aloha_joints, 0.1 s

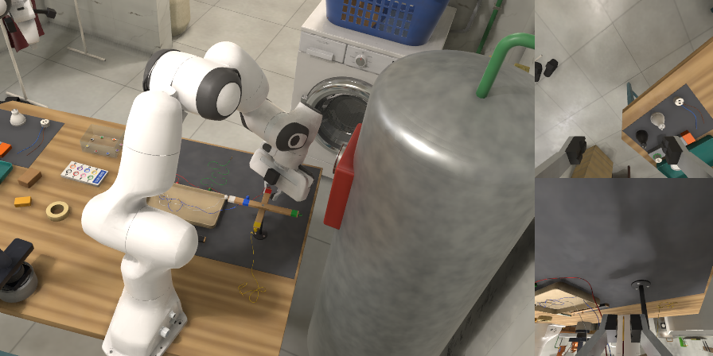R joints -3 25 -20 123 10 63 -186, 483 -533 88, -44 20 -87, -41 -91 0, 13. L joints -64 67 84 97 -68 78 -189, 722 419 227, 6 -2 -100, -62 -79 -2, 80. Camera -525 -775 1218, 68 17 -72, 32 -95 7
[-1.124, 1.161, 1.467, 1.686, -1.181, 1.369, -3.293, 1.00, -0.045, 0.437, -0.351, 2.151, 0.179, 1.096, -3.243, 0.16]

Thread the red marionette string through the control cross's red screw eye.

[-1.124, 1.161, 1.467, 1.686, -1.181, 1.369, -3.293, 1.00, -0.044, 0.432, -0.351, 2.167, 0.178, 1.085, -3.243, 0.16]
